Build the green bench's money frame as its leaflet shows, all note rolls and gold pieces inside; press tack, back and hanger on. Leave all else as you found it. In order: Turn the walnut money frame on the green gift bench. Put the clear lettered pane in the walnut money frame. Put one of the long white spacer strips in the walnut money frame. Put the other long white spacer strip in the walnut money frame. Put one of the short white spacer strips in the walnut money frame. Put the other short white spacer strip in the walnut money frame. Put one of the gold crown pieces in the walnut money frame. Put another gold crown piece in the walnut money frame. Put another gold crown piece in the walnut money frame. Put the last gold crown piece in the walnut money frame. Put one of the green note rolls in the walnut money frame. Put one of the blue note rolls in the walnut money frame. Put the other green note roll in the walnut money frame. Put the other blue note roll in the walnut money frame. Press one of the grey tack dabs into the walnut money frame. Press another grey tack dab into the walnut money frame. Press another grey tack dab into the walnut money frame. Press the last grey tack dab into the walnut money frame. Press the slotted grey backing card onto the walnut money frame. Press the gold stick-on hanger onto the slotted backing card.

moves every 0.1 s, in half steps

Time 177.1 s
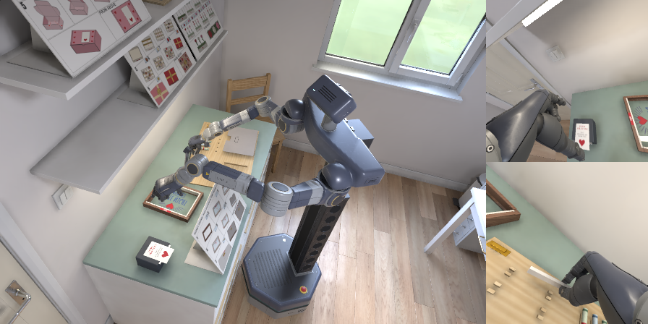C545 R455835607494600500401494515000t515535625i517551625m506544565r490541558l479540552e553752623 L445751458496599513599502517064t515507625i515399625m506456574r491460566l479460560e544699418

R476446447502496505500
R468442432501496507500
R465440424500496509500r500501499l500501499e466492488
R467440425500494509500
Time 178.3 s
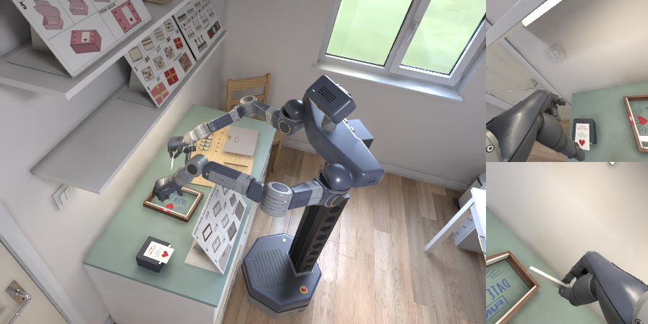C545 R431799560476597500403476503000t515535625i517551625m506545563r490543556l478542551e529746611 L445751458496599513599502517064t515507625i515399625m506456574r491460566l479460560e544699419

R464450421500496509500e447480453
R466450422500496509500e449478449
R466452422500494509500e455480450
R470456428500494509500
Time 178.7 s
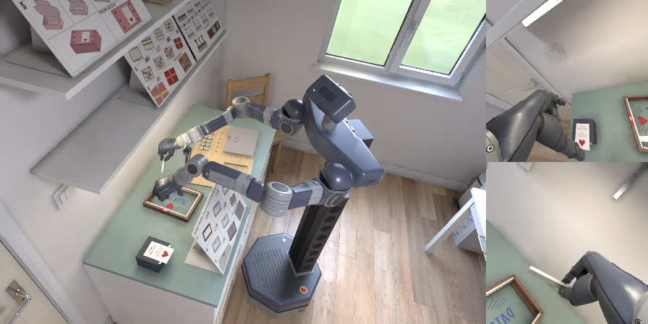C545 R422788543470595499405470500000t515535625i517551625m506545563r490543556l478542551e518742601 L445751458496599513599502517064t515507625i515399625m506456574r491460566l479460560e544699418

R477466445498496508500
R486476465t503511496i500497498
R494488484
R500494496501500503500
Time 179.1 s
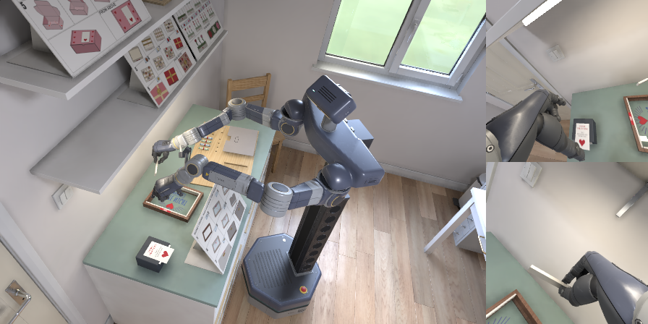C545 R418783534467594498406467498000t515535625i517551625m506545563r490543556l478542551e514740595 L445751458496599513599502517064t515507625i515399625m506456574r491460566l479460560e544699418

hold
hold
hold
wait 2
R504498502
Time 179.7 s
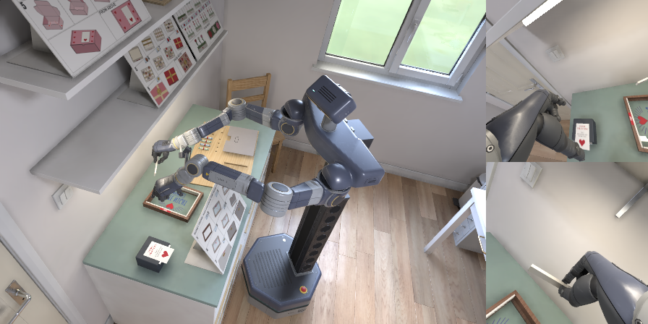C545 R418783534466594499406466498000t516535624i517551625m506545563r490543556l478542551e514740595 L445751458496599513599502517064t515507625i515399625m506456574r491460566l479460560e544699418

hold
hold
hold
R504502497 L503502499
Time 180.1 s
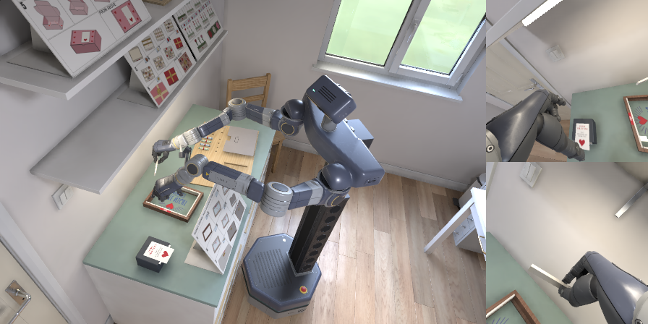C545 R418783535466594499406466498000t516535624i517551625m506545563r490543556l478542551e514740595 L445751458496599513599502517064t515507625i515399625m506456574r491460566l479460560e544699418

R503508499e497506496 L503508499e496514503
R503520499e497518496 L504520500e496526503
R503530499e497532496 L504530500e496538503
R503538499e497540496 L503538499e496544503
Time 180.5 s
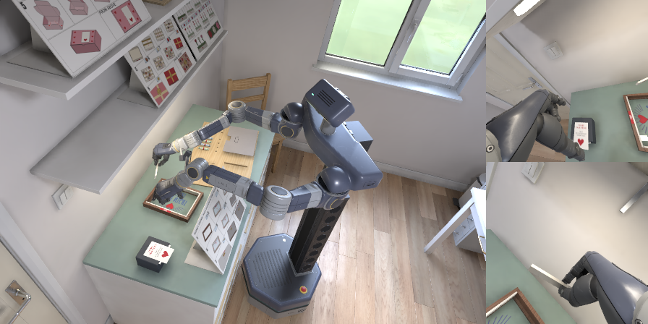C545 R418789535466594498406466498000t516535624i517551625m506545563r490543556l478542551e514744595 L445757458496599513599502517064t515507625i515399625m506456574r491460566l479460560e544703418

R503546499e498546495 L503546499e496548503
R503550499e498550495 L503552499e496552500
R503546499e498546495 L503546499e496550500
R503536499e497540496 L504536500e496542503
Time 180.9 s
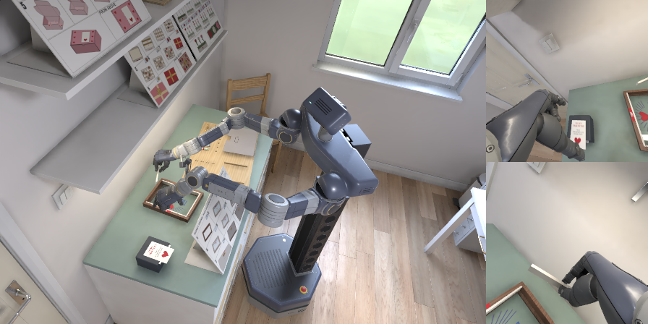C545 R418800535466594498406466498000t516535624i517551625m506545563r490543556l478542551e514755595 L445767458496599513599502517064t515507625i515399625m506456574r491460566l479460560e544713418

R504536500e497540496 L504536500e498542504
R504538502e497542496 L504540500e496546503
R502540501e497542496 L503540499e496546503
R503540499e498542495 L503542499e496546503
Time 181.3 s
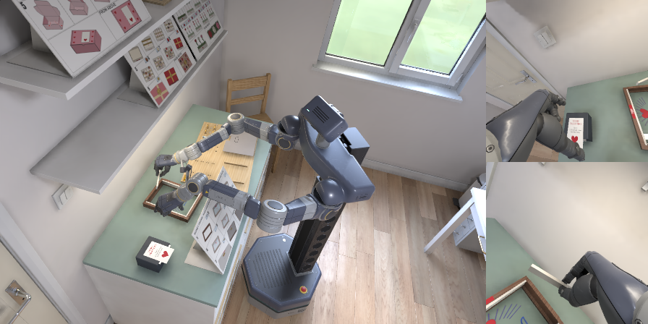C545 R418809535466594498406466498000t516535624i517551625m506545563r490543556l478542551e514764595 L445776458496599513599502517064t515507625i515399625m506456574r491460566l479460560e544722418

R503538499e497540496 L503538499e496544503
R503536499e497540496 L503538499e496546503
R503540499e498544495 L503540499e496548503
R503542499e498544495 L504542500e496546503
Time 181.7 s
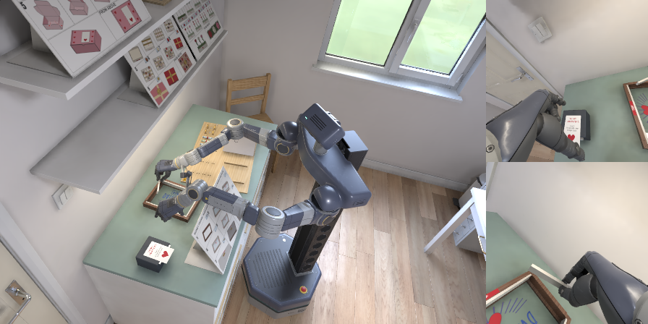C545 R418818535466594498406466498000t516535624i517551625m506545563r490543556l478542551e514773595 L445786458496599513599502517064t515507625i515399625m506456574r491460566l479460560e544732418

R503538499e497542496 L504538500e496544503
R503540499e497542496 L503540499e496546503
R503538499e497542496 L503540499e496546503
R503538499e497542496 L503540499e496546503
